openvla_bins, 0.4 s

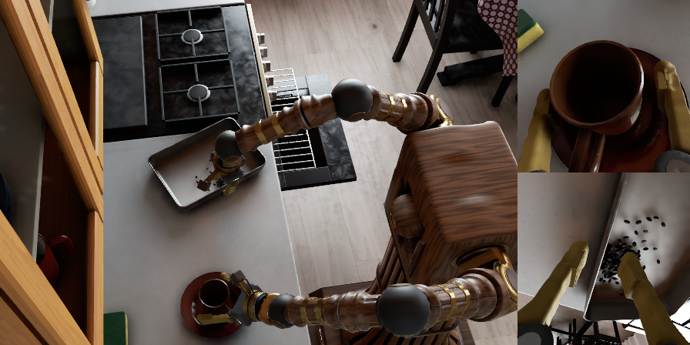R -91 25 1616, -11 41 91, -54 -79 29, 34. L -103 297 1446, -76 1 66, 43 -74 51, 100. Camera 2330, 0 -56 -83

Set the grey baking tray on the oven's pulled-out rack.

124 140 151 128 128 128 87 144 125 109 128 128 128 255
